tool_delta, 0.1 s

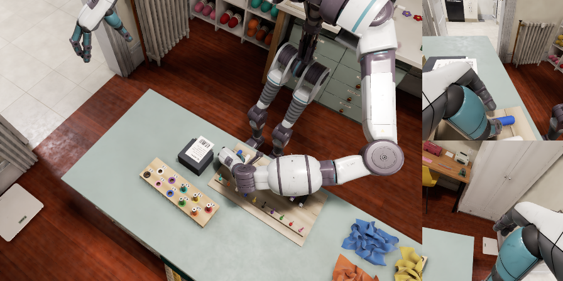R -311 655 691, 0 100 0, -83 0 -56, 119, tips 21 -13 152, 30 130 154, 6 130 155. L 122 1181 581, 32 82 47, 85 -3 -53, 8, tips 21 -38 153, 24 -78 155, 8 -54 93. Base. Camera 1242, 1 87 49, 100 -1 0

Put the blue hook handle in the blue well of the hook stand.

R499501501500500500500t500500500m500500500 L499500502500500500499t500499499i500500500m500500500 B500500500
